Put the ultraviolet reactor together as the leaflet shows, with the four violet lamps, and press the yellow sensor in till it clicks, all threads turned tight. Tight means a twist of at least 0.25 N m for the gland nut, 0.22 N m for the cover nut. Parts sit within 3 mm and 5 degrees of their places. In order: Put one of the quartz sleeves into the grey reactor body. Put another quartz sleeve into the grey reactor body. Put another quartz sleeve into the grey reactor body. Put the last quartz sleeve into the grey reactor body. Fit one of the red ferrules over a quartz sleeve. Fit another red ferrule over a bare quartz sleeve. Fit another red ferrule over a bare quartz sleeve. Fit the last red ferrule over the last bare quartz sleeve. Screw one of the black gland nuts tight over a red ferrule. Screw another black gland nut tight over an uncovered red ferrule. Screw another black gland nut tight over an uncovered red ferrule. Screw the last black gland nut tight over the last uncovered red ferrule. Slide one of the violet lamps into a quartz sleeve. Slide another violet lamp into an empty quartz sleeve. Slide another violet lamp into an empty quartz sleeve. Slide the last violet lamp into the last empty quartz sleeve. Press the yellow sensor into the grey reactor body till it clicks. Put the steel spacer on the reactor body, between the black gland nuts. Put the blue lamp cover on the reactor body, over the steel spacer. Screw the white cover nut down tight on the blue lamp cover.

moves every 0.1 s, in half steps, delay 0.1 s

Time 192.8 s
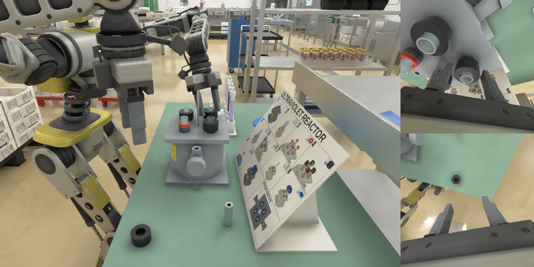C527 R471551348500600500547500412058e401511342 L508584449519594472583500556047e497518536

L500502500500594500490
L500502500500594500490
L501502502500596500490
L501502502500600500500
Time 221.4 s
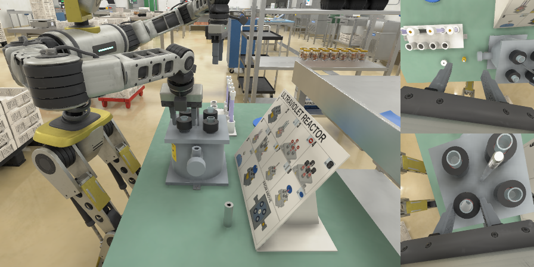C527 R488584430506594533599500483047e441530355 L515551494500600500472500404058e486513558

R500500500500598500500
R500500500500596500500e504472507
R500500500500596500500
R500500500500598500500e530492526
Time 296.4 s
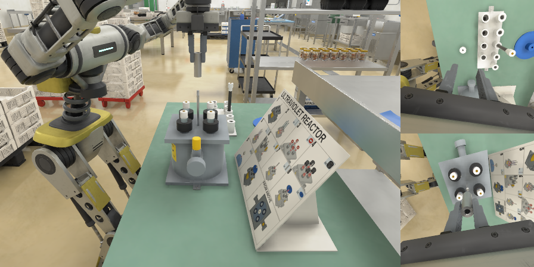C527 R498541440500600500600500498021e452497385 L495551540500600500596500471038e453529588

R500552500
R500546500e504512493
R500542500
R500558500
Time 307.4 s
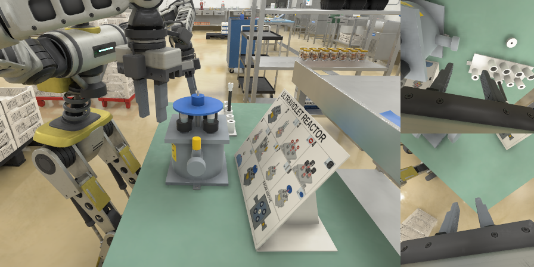C527 R477551365500600500585500448032e410512344 L494582494519598499502501600055e481511564

L489584595502500515500e431598584
L489586595502500513500e423580569
L490586591501500511500e421560554
L491588587501500511500e430540538
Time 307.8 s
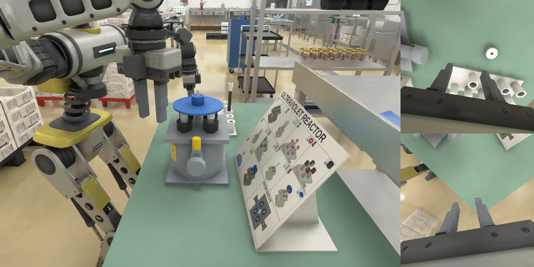C527 R477551365500600500585500448032e410512344 L491601515507600499503500600055e466530582

L493582571502500509500e454524522
L497566545502498507500e481512507
L498542522
L500518508500500500500
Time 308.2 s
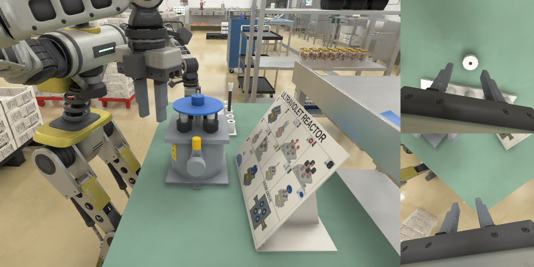C527 R477551365500600500585500448032e410512344 L489618530500600500502500600055e456537588

hold
hold
hold
hold
L500518500
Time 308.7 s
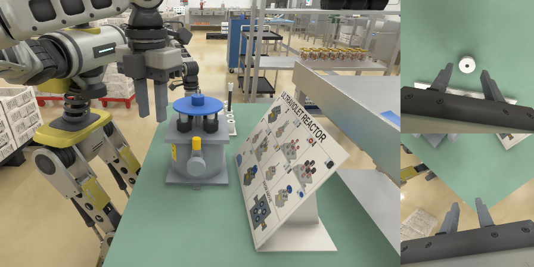C527 R477551365500600500585500448032e410512344 L489621531500600500502500600055e455537588

L500536500
L498540499
L498532499e513508491
L500518500e503508497
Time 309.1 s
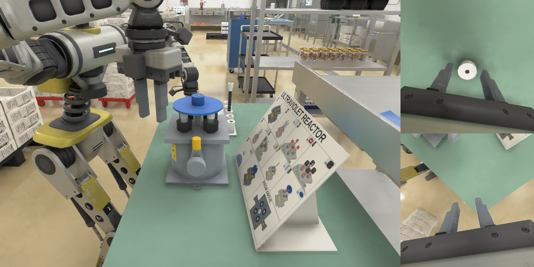C527 R477551365500600500585500448032e410512344 L489628531500600500502500600055e459537586

hold
hold
hold
L500500500500500500460
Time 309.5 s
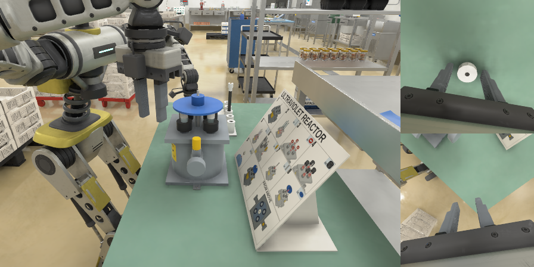C527 R477551365500600500585500448032e410512344 L489629531500600500502500600055e459538586

L500500500500500500460
L500500500500500500462
hold
L500494500
L501468498500498500500
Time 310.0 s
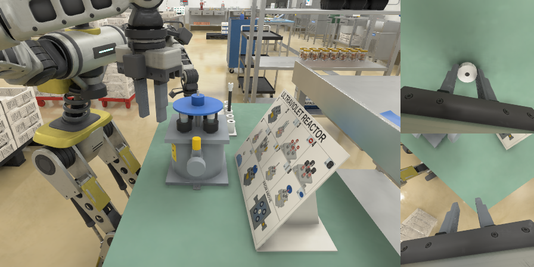C527 R477551365500600500585500448032e410512344 L489629531500600500502500600035e459538586

L502436494500492500500
L502406478500484500500
L504390459502474501500
L506392439501468502500
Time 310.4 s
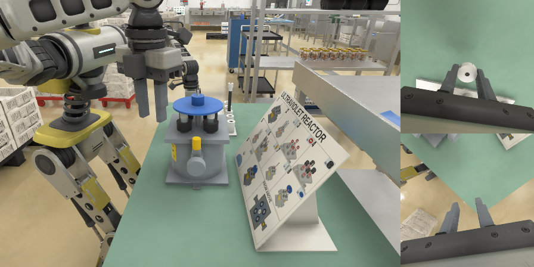C527 R477551365500600500585500448032e410512344 L489616529501600500496501600035e455537588

L507400421499464502500
L507410406500460500500
L508420396500456500500
L511426393499454502500
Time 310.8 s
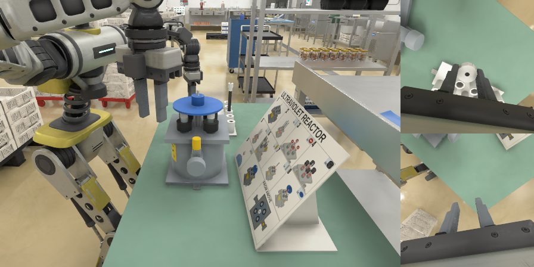C527 R477551365500600500585500448032e410512344 L491594512501600500469500595035e469531581

L512428391499454502500
L510428390500454500500
L509428392498452499500
L511430393498452499500
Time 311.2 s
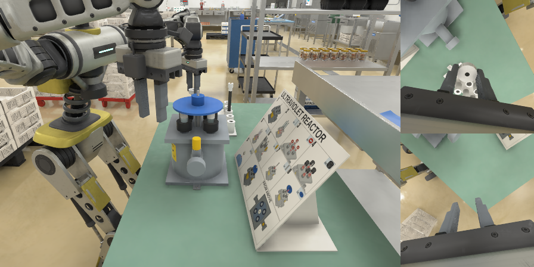C527 R477551365500600500585500448032e410512344 L493577488500600501438499578035e487520560

L511430393500456500500e527440395
L511428393498458499500
L511428393498460499500
L511430395498466499500
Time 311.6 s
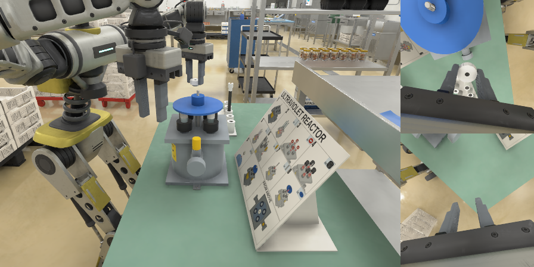C527 R477551365500600500585500448032e410512344 L496561465500600501415500553035e494508536

L509434398498472499500
L507448419500478500500
L506462443500486500500
L504480472
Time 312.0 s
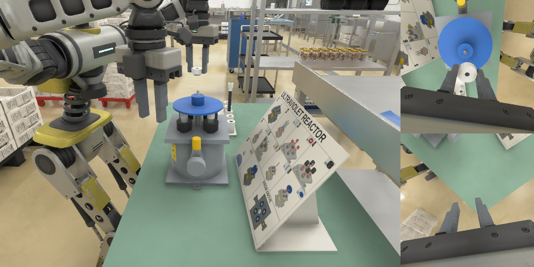C527 R477551365500600500585500448032e410512344 L498547443499600501405499532035e492500514

L500494492
hold
hold
L502526501
